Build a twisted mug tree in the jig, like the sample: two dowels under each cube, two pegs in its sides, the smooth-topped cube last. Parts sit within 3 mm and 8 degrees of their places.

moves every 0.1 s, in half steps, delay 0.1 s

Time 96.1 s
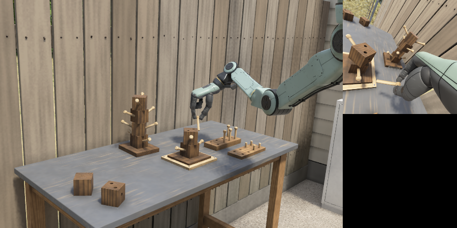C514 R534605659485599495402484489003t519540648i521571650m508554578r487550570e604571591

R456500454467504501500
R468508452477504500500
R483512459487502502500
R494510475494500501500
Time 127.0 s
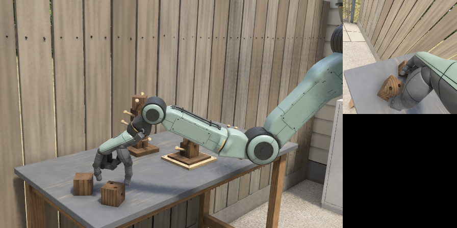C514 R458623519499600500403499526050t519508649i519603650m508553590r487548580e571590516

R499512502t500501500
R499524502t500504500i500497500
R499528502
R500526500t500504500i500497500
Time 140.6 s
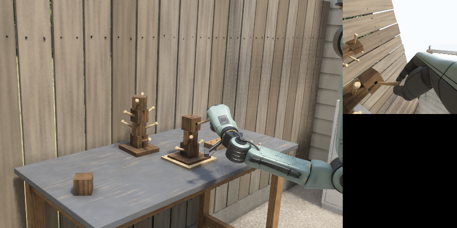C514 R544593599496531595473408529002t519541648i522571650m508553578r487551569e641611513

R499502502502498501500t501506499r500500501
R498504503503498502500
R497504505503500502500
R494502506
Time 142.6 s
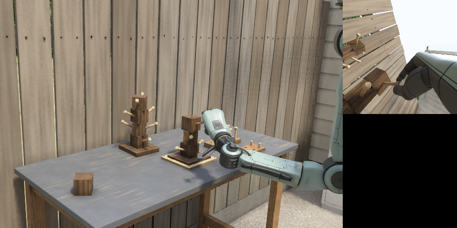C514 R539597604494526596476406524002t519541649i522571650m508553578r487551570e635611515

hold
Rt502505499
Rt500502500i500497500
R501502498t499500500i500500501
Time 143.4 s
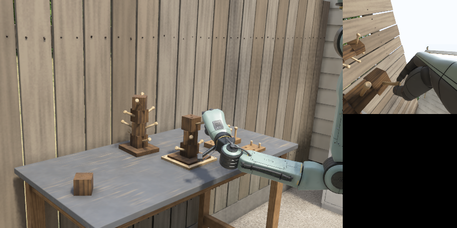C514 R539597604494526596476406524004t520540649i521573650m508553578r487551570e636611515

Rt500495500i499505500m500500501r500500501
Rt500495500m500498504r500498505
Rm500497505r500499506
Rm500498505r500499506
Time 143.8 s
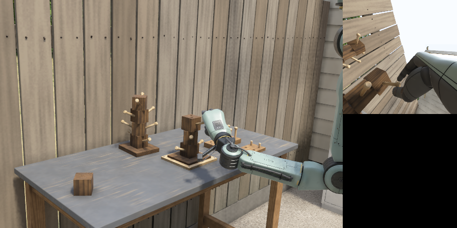C514 R539597604494526596476406524010t520535649i520577650m508552580r487550572e636611515

R501498498t500499500m500500503r500499504
R509492485m500500503r500499503
R521486473498502496500m500500503
R535486489493502484500
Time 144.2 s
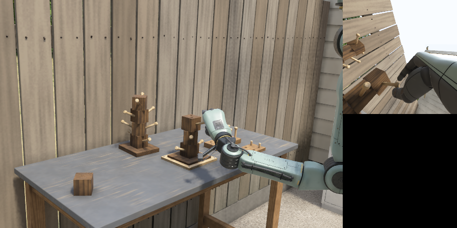C514 R540596602494526596476406524012t519534649i520579650m508550585r487548579e637611514

R546490517489502472500m500501502
R544502546488502467500
R536510567486502465500
R530516580486502465500m500501502
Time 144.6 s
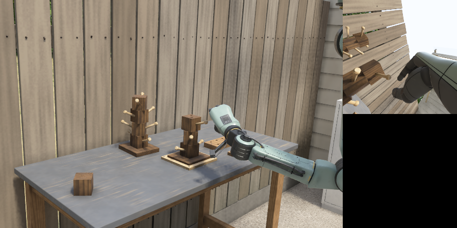C514 R549595605502534594460414532012t519534649i520579650m508551588r487548579e644611511

R529518586488502467500
R529518586489504465500m500501501
R530520584489504465500
R529522582488502467500
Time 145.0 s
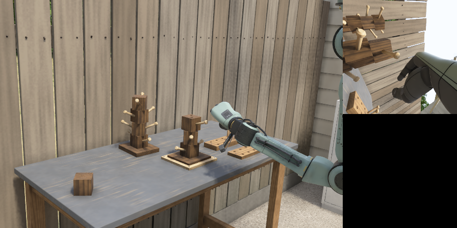C514 R556599623514541590439432541012t519534649i520579650m508552589r487548579e639611511

R529526582488502467500
R530526584487502464500
R531524587487500464500
R531522587486500465500
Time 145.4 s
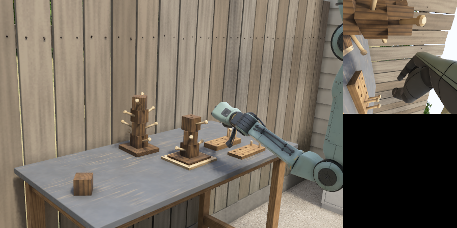C514 R564605641527544586425454547013t519534649i520579650m508552589r487548579e631611518

R531522587486502465500
R530526584486502465500
R528534581486502465500
R524546571488502469500
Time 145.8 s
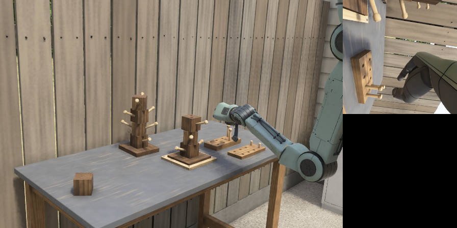C514 R571610660539543581416480551013t519534649i520579650m508552589r487548579e623610531

R521554558490500475500
R512552531494500487500
R504542509
R499524497
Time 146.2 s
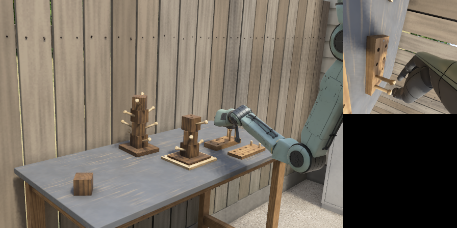C514 R576619672547541578415499552013t519534649i520579650m508552589r487548579e619607541

R499508497
hold
hold
R500500500498500499500t500504500i501496500
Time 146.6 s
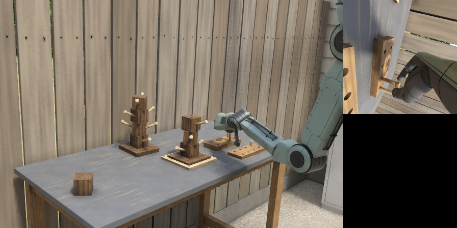C514 R576623672548541578415499552013t519534649i520579650m508552589r487548579e619607540

R500500500t500505500i501494500
Rt500505500
Rt500504500i500494500
Rt500504500i500495500
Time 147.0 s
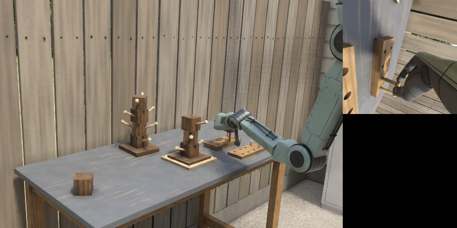C514 R576623672548541578415500552005t520539649i521573650m508552589r487548579e619607540

Rt500504500i501494500
Rt500504498i501495498
Rt501509497i502491496m500500497r500501497
Rt501513496i502488495m500500496r500500496
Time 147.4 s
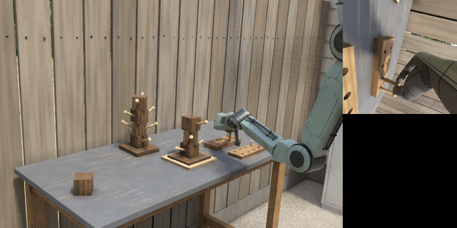C514 R576623672548541578415500552003t520540649i522570650m508552589r487548579e619607540

Rm500500496
R500496500t501511497i501490497m500500496r500500497
R500480500t501509497i501491497m500500496r500500497
R497460498t501508498i501492498m500500496r500500497
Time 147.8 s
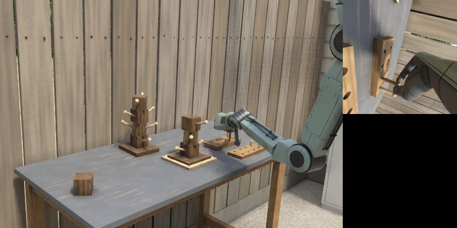C514 R576623672548541578415500552002t520541648i521570650m508552584r487549574e619607540

R482446496492496497500t501507498i501493498m500500496r500501497
R461444490483490494500t501506498i501494498m500500496r500501497
R443448486477486491500r500501497
R432460481474482489500m500501498r500501498
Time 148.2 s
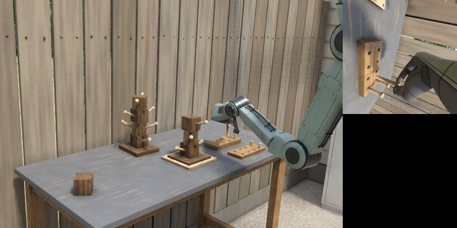C514 R570612670545546576412507548002t520540648i521570650m508552578r487550570e616606544

R428470479471482489500t501506499i501495499r500502499
R430474480470482488500t501505499
R430476480470482488500
R430474480470482491500
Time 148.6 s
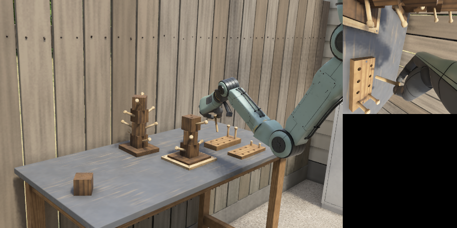C514 R554605666539558571408524531003t520540648i522571650m508553577r487552569e606600554

R430472480470482491500m500500501r500499501
R434472481469482490500
R434474481469482490500
R434474481470482491500
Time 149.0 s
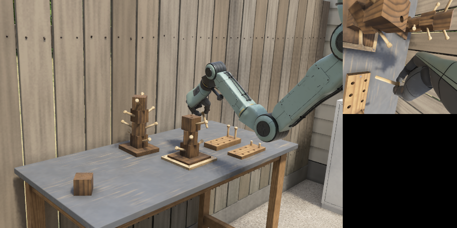C514 R538600661535570562408536512003t520540648i522571650m508553578r487551570e594589566

R434474481470482491500
R432476481470482491500
R431476478471482489500
R432478477471482489500
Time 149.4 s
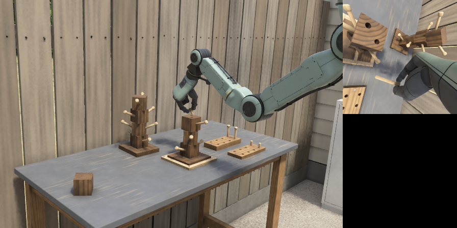C514 R523595656534580550411544490003t520540648i522571650m508553578r487551570e582574576

R435478472470482491500
R441478463472482492500
R451484453474482493500
R460490447474484493500
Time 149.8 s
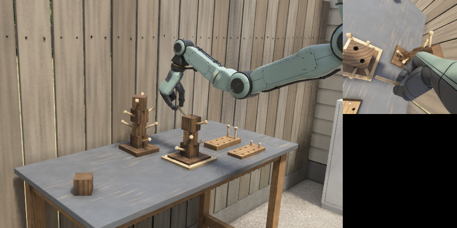C514 R509591648535586537418547468003t520540648i522571650m508553578r487551570e570554582

R480500452480488495500
R497508463488492497500
R504508482
R503502495
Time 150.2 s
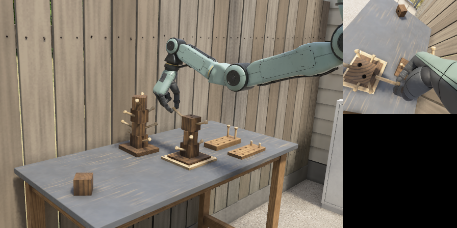C514 R506591638535589528423545455003t520540648i522571650m508553578r487551570e566547582

hold
hold
hold
R501500498499502502500
R503502495501502503500
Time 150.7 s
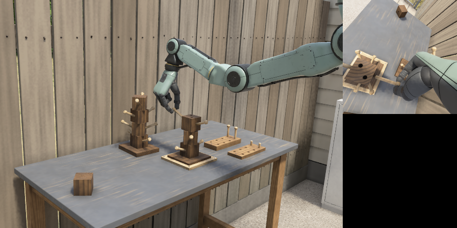C514 R506592638535589528422544455003t520540648i522571650m508553578r487551570e566548582

R506504494
R507506493
R507504493
R506504494
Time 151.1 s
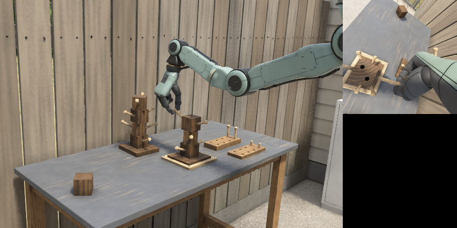C514 R507592637534590528422544456003t520540648i522571650m508553578r487551570e567552581

R505504496
R505504496
R505502496
R503502495
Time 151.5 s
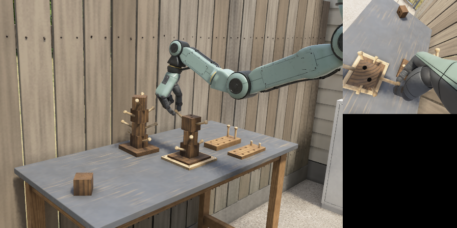C514 R508593636534590528422544456003t520540648i522571650m508553578r487551570e568554580

R504504493
R507506493498500499500
R507506493
R506506494498500499500
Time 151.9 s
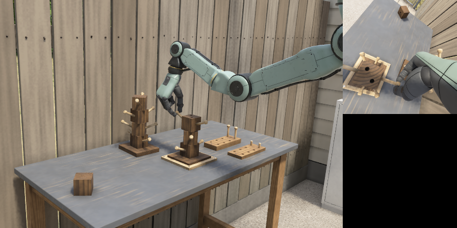C514 R509594634535590528422544456003t520540648i522571650m508553578r487551570e569556579

R504508493498500496500
R503506495498500496500
R502502497
hold
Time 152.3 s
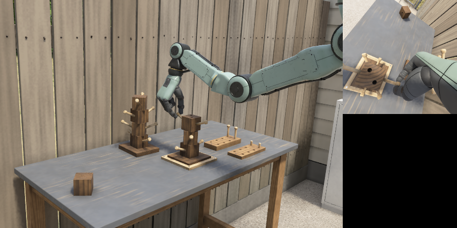C514 R510596633536589526423545455003t520540648i522571650m508553578r487551570e569557579

hold
hold
R500502500t501503499i500497499
Rt500501500i500499500
R500502500t500499500i500501500
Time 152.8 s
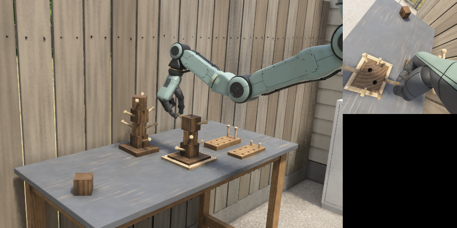C514 R510596633536589526422545455003t520540648i522571650m508553578r487551570e569557579

hold
Rt500499500i500501500
Rt500499500i500502500
Rt500495500i499505500
Rt500494500i499506500m500498504r500499504
